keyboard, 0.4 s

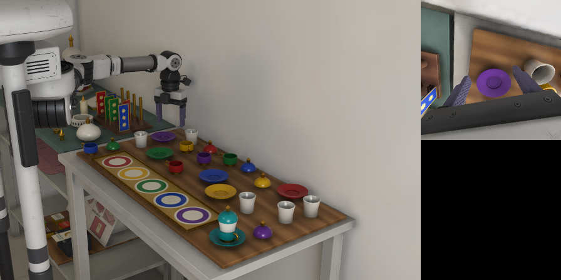R -137 724 2017, 0 100 0, 88 0 -48, 85. Base. Camera 1555, 0 37 93, 100 -1 0

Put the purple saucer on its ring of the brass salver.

> a23 r6 s36 z19
